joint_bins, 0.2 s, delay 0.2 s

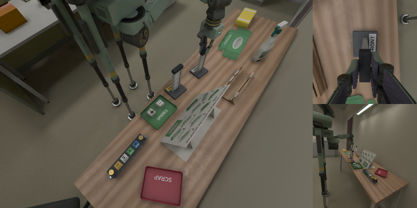R joints -97 102 68 125 67 100 67, 529 191 176, 0 0 -100, -99 16 0, 17. Torso joints 511. Base. Camera 745 -430 745, -33 34 -88, 78 63 -5

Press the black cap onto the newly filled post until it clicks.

129 127 130 128 129 127 128 0 128 128 128 128
